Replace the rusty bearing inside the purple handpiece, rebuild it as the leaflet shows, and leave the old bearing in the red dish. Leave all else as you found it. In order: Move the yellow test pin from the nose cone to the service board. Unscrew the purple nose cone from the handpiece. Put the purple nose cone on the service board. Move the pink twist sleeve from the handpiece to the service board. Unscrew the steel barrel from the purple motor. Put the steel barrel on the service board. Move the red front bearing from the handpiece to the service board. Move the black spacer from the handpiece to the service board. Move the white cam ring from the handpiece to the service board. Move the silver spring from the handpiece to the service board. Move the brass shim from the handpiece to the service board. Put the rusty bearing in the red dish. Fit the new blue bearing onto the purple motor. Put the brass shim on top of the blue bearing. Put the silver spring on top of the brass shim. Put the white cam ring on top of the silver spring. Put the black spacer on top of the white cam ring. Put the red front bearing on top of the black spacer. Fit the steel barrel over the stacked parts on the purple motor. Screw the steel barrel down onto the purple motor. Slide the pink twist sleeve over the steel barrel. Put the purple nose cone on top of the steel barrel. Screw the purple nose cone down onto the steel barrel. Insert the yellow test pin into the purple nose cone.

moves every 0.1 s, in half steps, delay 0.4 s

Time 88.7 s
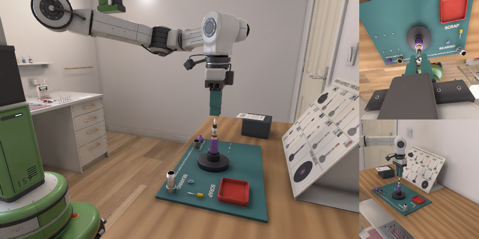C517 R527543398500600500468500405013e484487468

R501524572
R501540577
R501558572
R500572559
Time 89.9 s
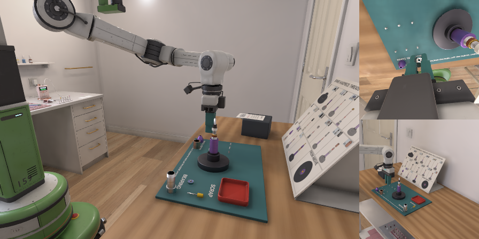C517 R528570423500600500468500405013e473500484

R500526500
hold
hold
hold
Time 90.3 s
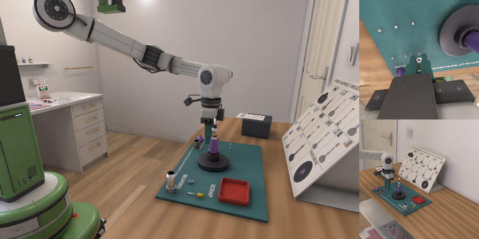C517 R528579423500600500468500405013e471505482

R498504499
R499508497
R501512498
R500512500
R499508502
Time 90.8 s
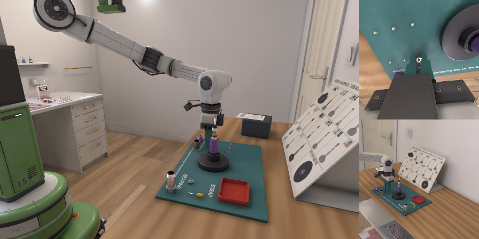C517 R528581424500600500468500405013e471506482

hold
R500500500
hold
R500500500500500500510
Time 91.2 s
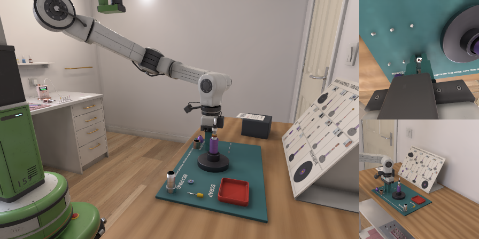C517 R528584423500600500468500405013e471507481

hold
hold
hold
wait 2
R500470500e507478507
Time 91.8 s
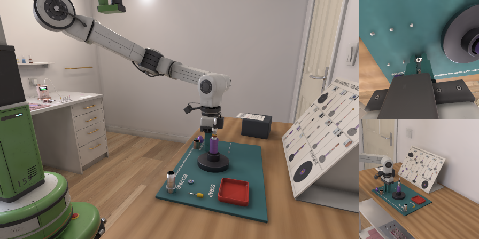C517 R528584423500600500468500405020e471507481

R498438499
R499412497
R499404490
R500396481
